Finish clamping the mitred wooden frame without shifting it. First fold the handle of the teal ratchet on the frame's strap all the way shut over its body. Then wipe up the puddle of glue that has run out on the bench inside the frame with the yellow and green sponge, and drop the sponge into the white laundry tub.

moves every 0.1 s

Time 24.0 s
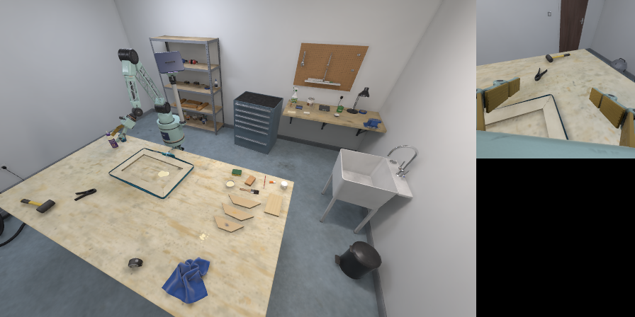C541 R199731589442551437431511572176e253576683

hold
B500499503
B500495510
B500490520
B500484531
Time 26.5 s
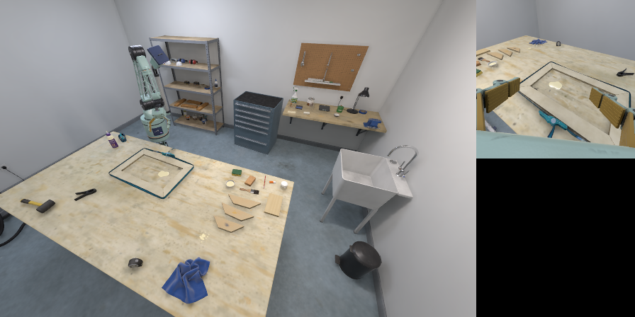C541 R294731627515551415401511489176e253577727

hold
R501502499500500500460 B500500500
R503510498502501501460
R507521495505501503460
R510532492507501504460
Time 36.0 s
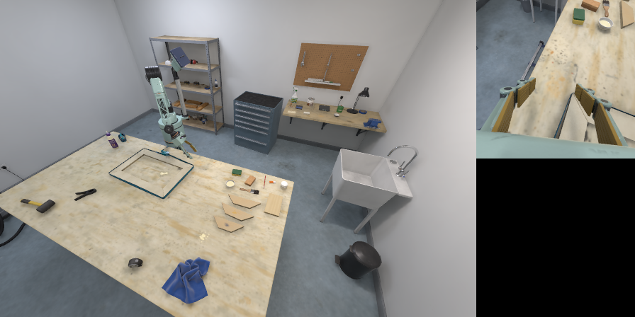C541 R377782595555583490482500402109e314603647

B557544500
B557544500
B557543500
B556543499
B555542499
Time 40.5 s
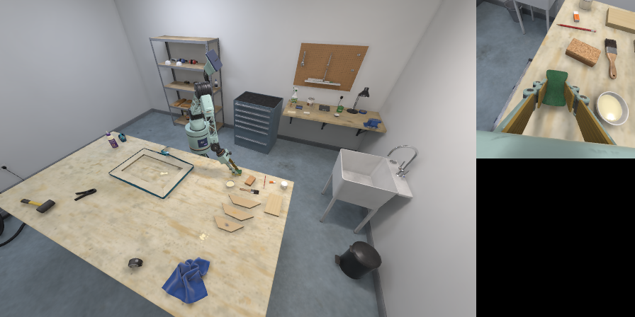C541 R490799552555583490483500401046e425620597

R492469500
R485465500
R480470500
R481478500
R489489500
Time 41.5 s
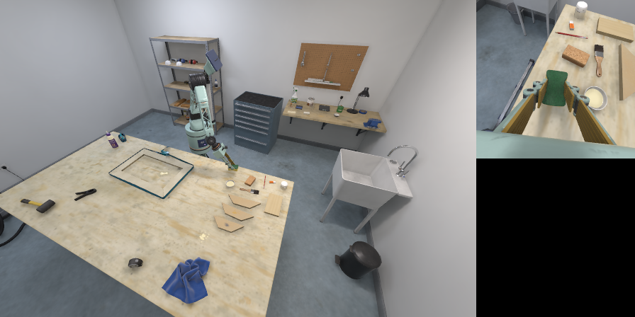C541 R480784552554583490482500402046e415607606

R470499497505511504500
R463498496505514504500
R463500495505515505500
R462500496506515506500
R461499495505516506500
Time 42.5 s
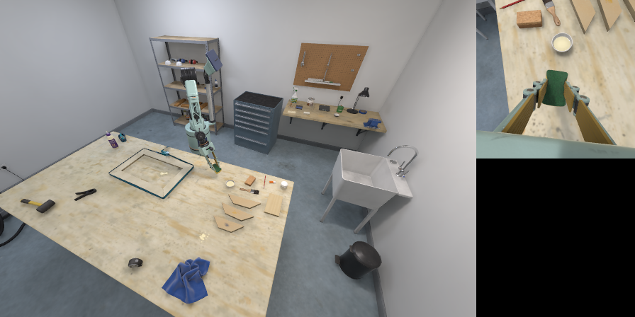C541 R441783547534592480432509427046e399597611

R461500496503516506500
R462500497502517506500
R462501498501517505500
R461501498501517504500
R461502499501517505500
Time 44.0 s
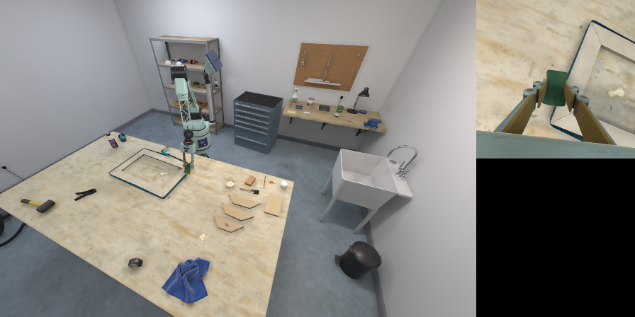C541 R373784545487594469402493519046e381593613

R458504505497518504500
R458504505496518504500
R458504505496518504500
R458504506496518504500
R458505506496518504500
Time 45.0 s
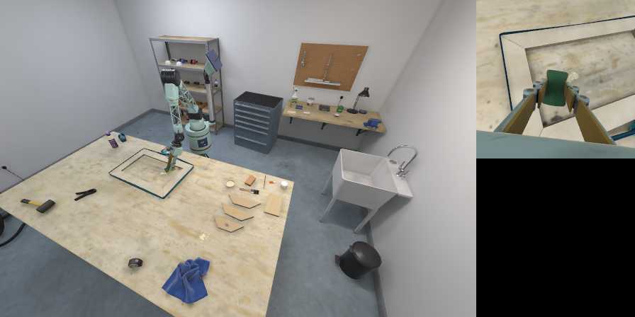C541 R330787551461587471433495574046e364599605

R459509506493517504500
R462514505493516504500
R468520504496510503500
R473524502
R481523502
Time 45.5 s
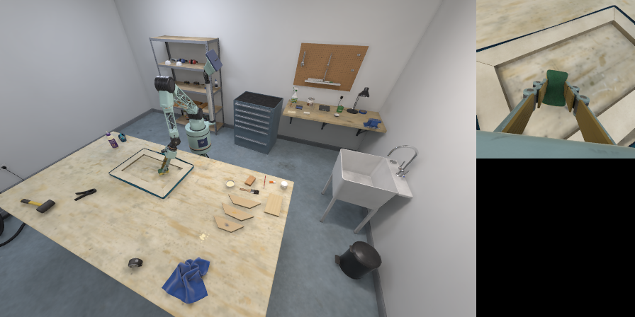C541 R309797553452584473451500587046e354609596

R488519501
R495510501
R499504500
R500501500
R500501500
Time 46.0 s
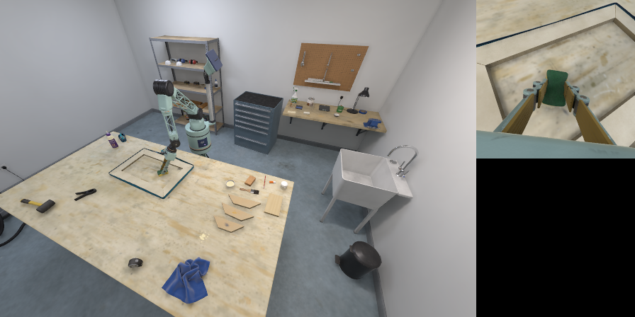C541 R307801553452583473451500587046e351614591

R500502500
hold
R500501500
R500501500
R500502500
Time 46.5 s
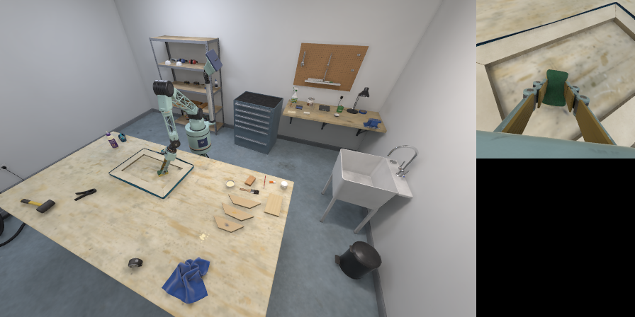C541 R307802553451583473451500587046e351614591

hold
hold
hold
hold
hold
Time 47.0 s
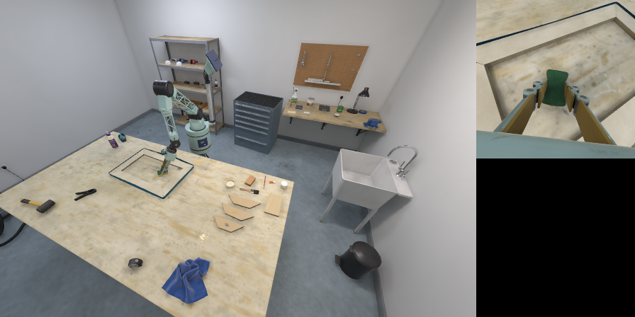C541 R307802553451583473451500587046e351615590

hold
R500502501
R500503501
R501500500
R502496498
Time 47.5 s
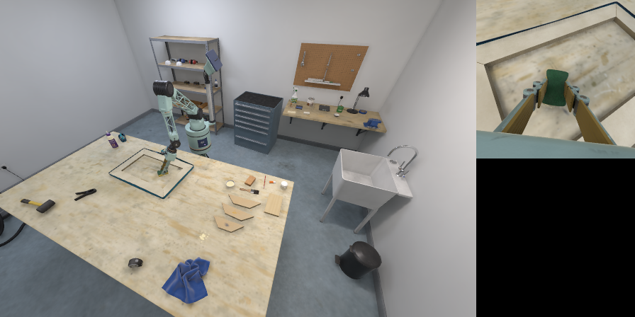C541 R308802553451583473451500587046e351615590

R506494490
R510495482
R509499483
R506503490
R502504495
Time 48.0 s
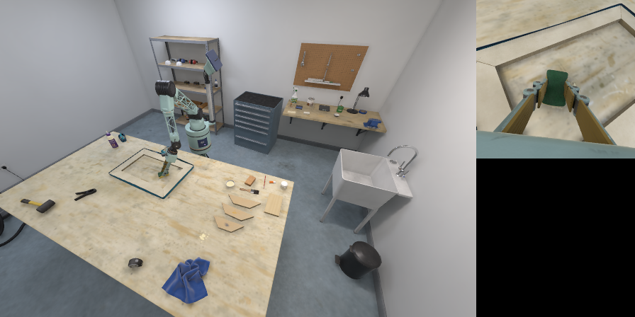C541 R311802546451583473451499587046e355615590

R501503498
R500502500
R500503500
R499505501
R498506503
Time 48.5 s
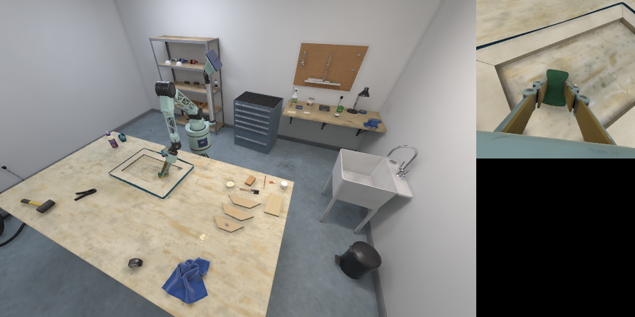C541 R311803546451583473451500587046e355616589

R496505508
R494503512
R492503513
R492502513500500500500
R494497510
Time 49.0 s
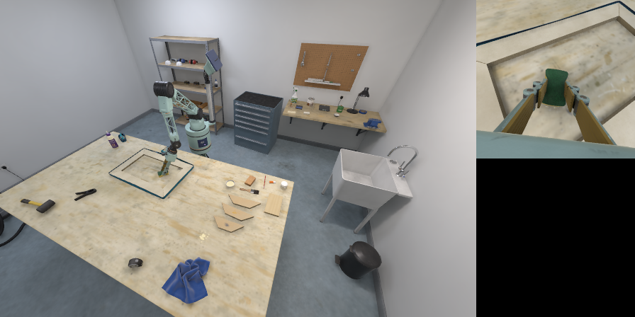C541 R309803551452583472451501587046e352616589

R495493509
R492493515
R488495521
R489499518
R493503511
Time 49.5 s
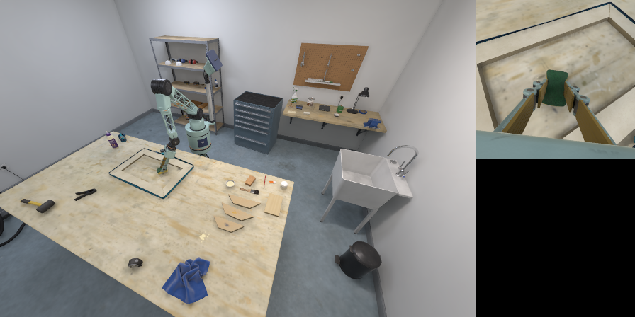C541 R304801560452583472450501587046e347613593

R497504504
R499503502501501501500
R500503500
R500502500
R499499502
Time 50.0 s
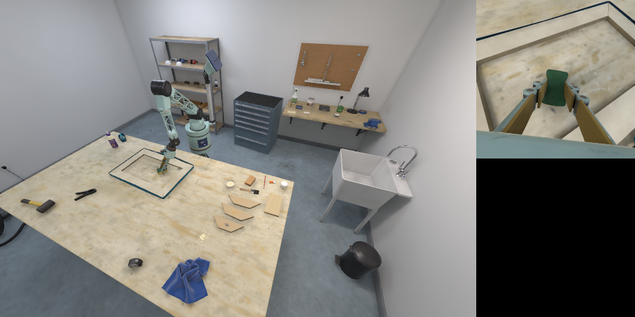C541 R303802561451583473451500587046e346614592

R498497505
R496498507
R495501508
R497503506
R499504502
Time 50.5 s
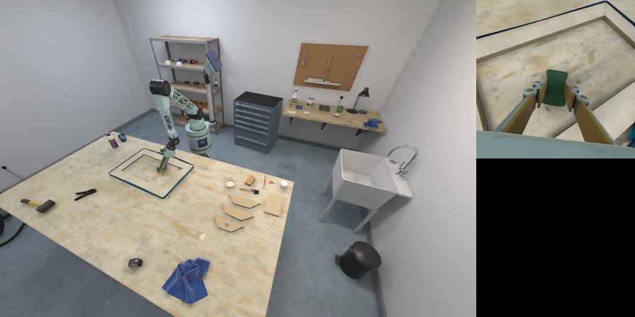C541 R301802564451583473451500587046e344614592

R500505499
R502506496
R506505490
R509503483
R511502479
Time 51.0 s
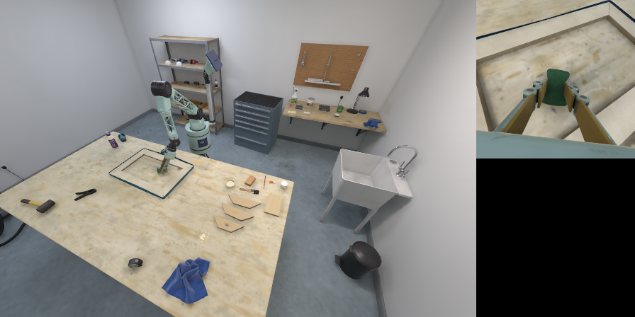C541 R304803559451583473451499587046e347616590

R512502479
R512502479
R511502480
R510502482
R508499484
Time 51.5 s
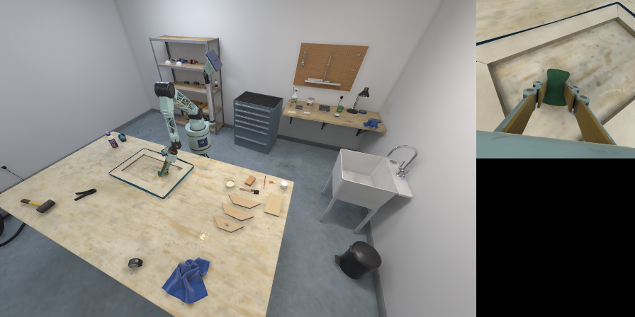C541 R310803549450583474452499588046e354617588

R506487488499498499500
R506473490499496499500
R511462486499494499500
R518461478500493499500
R526469470500494500500
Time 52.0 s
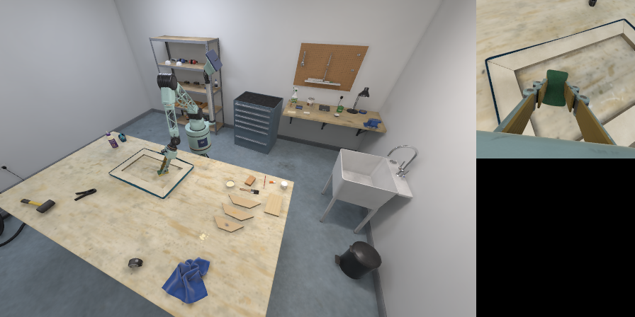C541 R317787540454583469444500583046e358605599

R531478465500494500500
R534484462500494500500
R535485462499494500500
R535486462499494499500
R535486462499494499500
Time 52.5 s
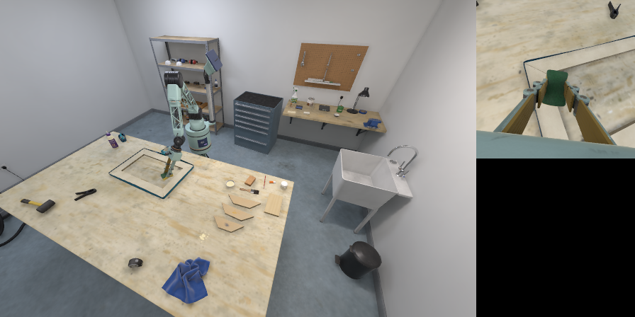C541 R336778520457583465436499577046e371602602

R534485462499494499500
R534486463499494500500
R529488468499494500500
R522490475498495499500
R511494486
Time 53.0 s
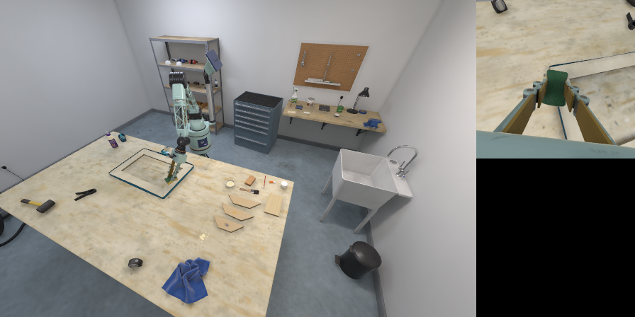C541 R351772504460583461429499571046e379603601

R503498495
hold
hold
hold
hold
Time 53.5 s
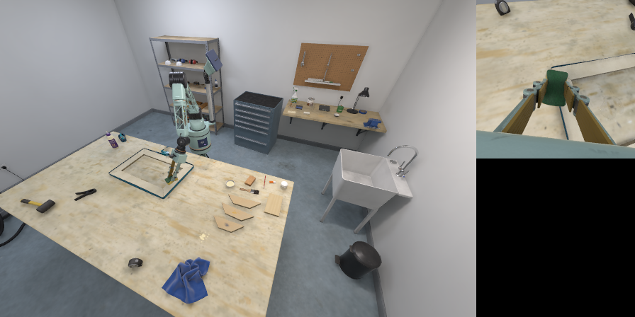C541 R351772503461583460429500570046e379603601

hold
R499500500
hold
hold
hold
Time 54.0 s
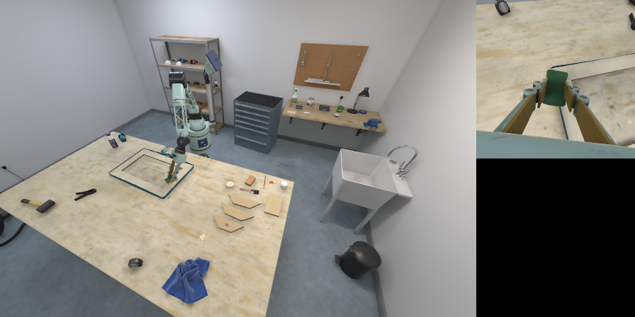C541 R351772503461583460429500570046e379603601

B500500501
B502502503
B504504506
B507505510
R500500500500500501500 B510507513
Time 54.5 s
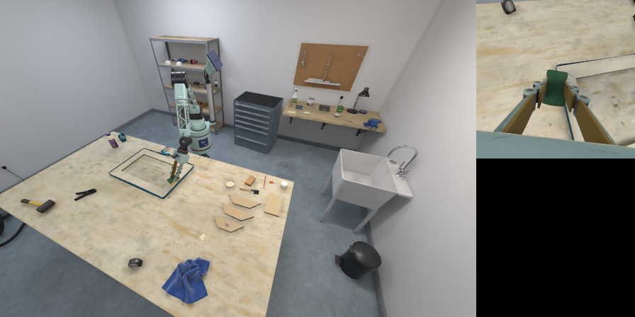C541 R359772502462583459427501568046e383603601

B512509516
B515511519
B518513522
B520514525
B523515529
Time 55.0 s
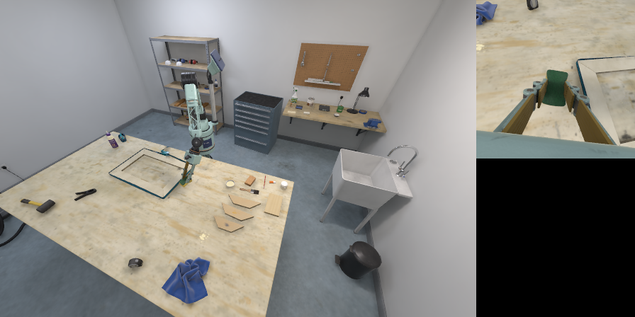C541 R384772498465583456422500563046e402603598

B527516532
B530518534
B533519536
B537519539
B540520541
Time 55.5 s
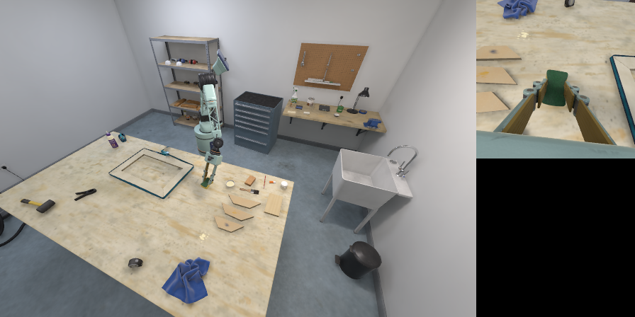C541 R430772493471583452415500552046e436603595

B544520544
B547519546
B550519547
B554518549
B558517551
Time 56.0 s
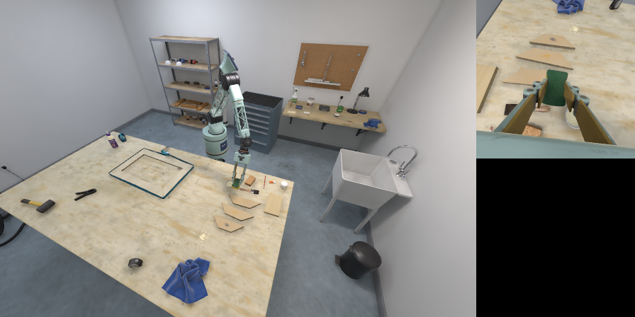C541 R494771491479583447407500536046e481603592

B560516552
B563513553
B566510555
B567509556
B569506556
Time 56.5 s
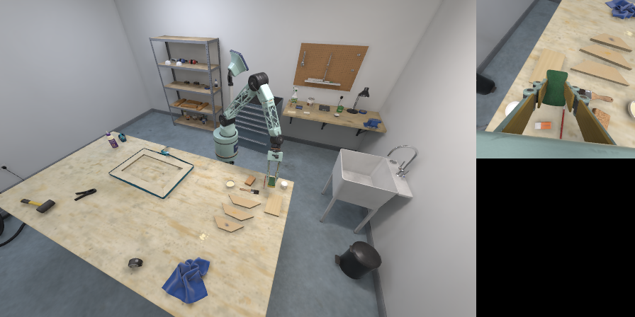C541 R567772496490583445401500516046e534603593

B570502556
B571500557
B571497557
B570493557
B569491556
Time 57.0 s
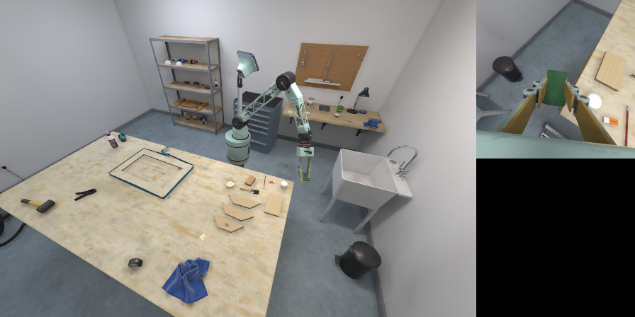C541 R647772511504583444400499492046e587603597

B568488556
R500499501 B566485555
B564483554
B561480553
B558478553
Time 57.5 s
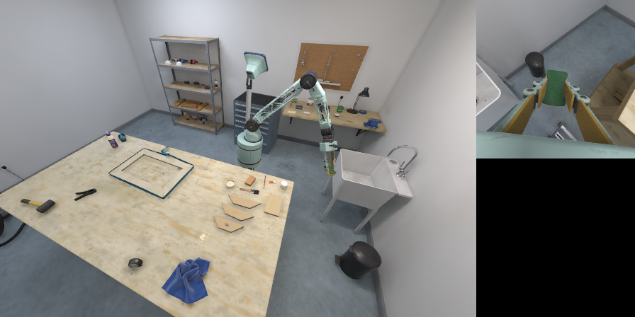C541 R704772530514583445404499474046e633603604

B555478551
B552477549
B548475547
B544475545
B541475543
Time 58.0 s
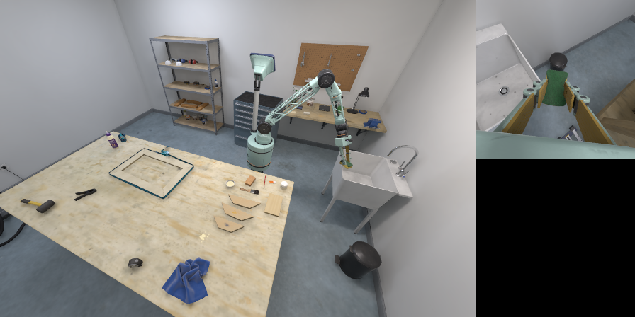C541 R755772555525583450411499455046e669603612

B537476541
B534477539
B530477537
B527478534
B524480530
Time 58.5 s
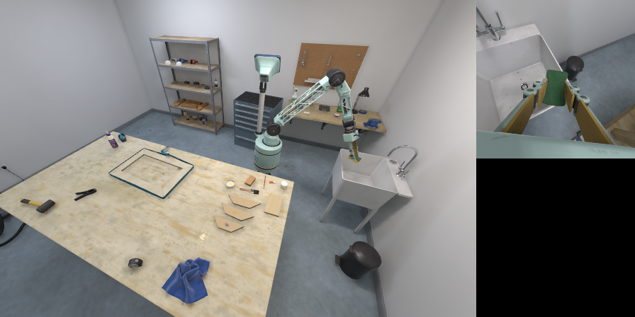C541 R783772574531583453417499444046e692603621

B521482528
B518484525
B515485522
B512487519
B510489516
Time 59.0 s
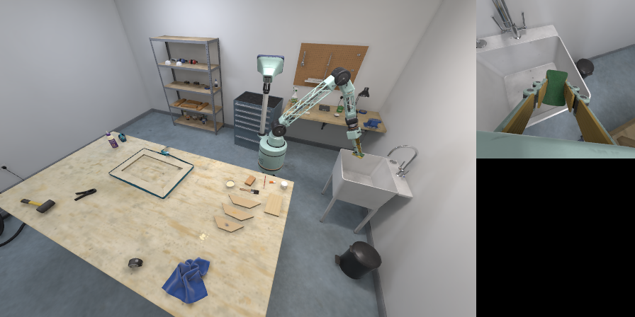C541 R799772588536583456423500436046e704603626

B508492512
B506494509
B504496506
hold
hold
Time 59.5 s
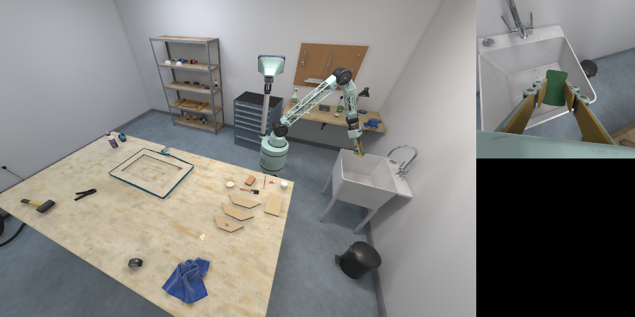C541 R804772594537583458425500434046e708603628

hold
hold
R510512499500497500500
R520525498500493500500
R528535498500491499500
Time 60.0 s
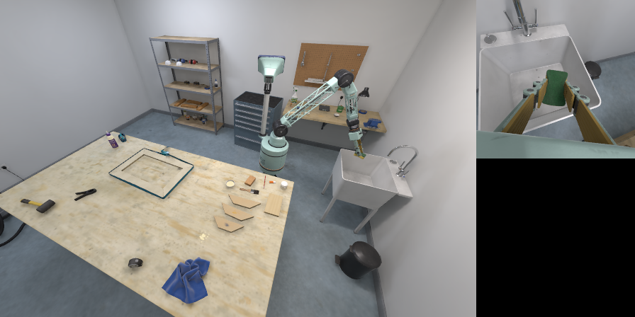C541 R810779593539583460430499429046e712607627

R529537498500489499500
R529539498500488499500
R528541499500488498500
R526541499500488498500
R525542499500489498500
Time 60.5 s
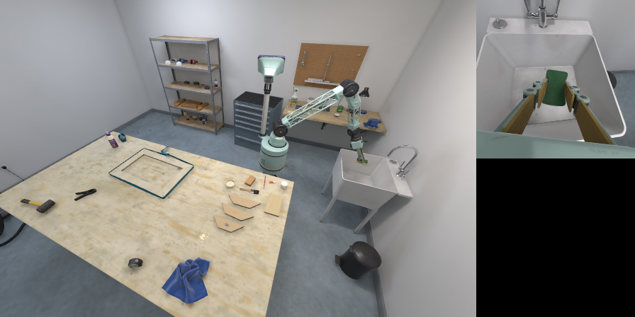C541 R824801592547583468446498416046e729625622

R523544498501492498500
R521545499501495498500
R519545499
R517546499
R514547498
